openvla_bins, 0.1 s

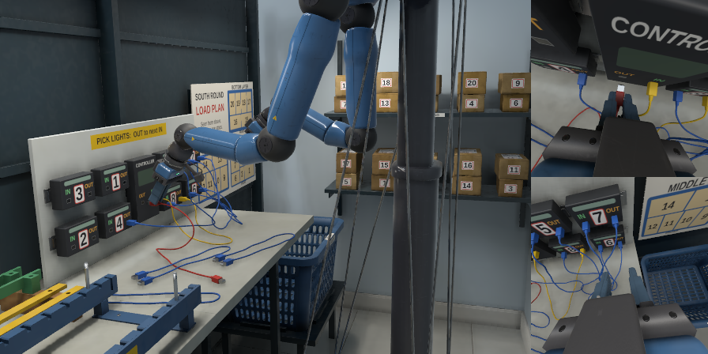R -89 -100 1861, -64 67 36, 33 -18 93, 34. L -332 64 1575, -47 82 33, 33 -19 92, 15. Base. Camera 495, -3 -98 -19

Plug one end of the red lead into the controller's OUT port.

128 128 128 128 128 128 92 125 128 129 127 128 127 0 128 128 128
